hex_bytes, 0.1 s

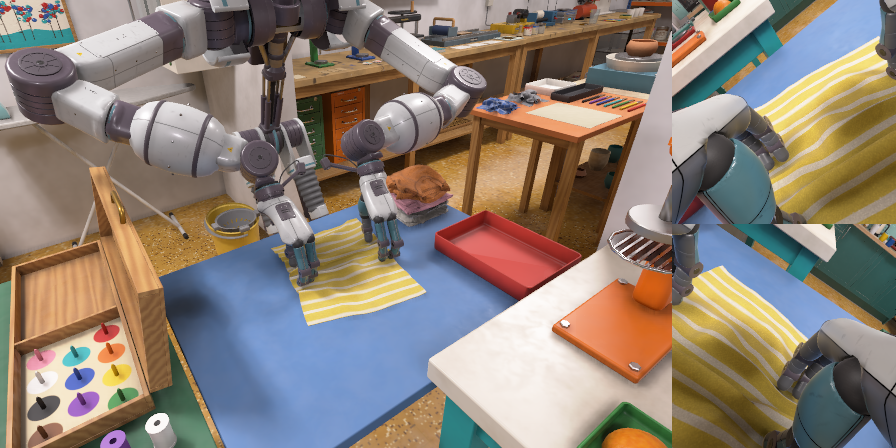R -107 563 751, 0 100 0, 50 0 -87, 50, tips 21 23 153, 30 93 155, 6 93 154. L 73 562 833, 0 100 0, -39 0 92, 64, tips 22 -16 153, 30 -100 154, 6 -101 154. Base. Camera 585, -2 51 86, 100 5 0

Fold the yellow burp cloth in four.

7F97F67F28008008008F480180F7FE8007F37FE8007EB7FE8017FD7E980080080070E7FF7E280080081580080081A80D800800800
